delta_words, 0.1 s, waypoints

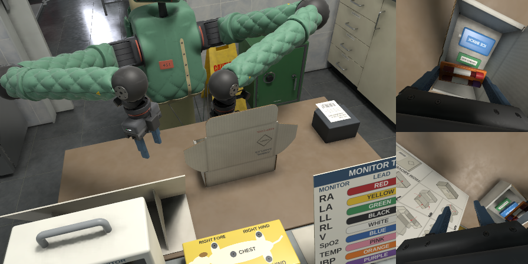R -186 620 642, 8 100 -6, 44 2 90, 55. L 31 713 762, 0 100 1, 37 1 -93, 99. Base. Camera 832, -6 67 74, 100 8 0

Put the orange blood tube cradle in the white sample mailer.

R right 0 L left 34 down 17 near 23 tipnear 1 cw 7 close 11 B500500500
